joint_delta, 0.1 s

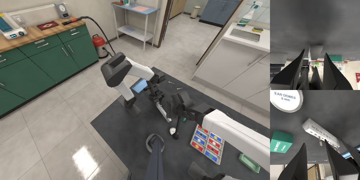R joints 71 5 113 37 101 28, 185 30 64, 31 32 -90, -66 75 4, 44. L joints 16 -18 148 43 43 -89, 219 154 24, -13 -73 -68, 95 -28 12, 46. Camera -110 52 634, 39 41 -82, 72 -69 0

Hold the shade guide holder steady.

R500523462544514576500
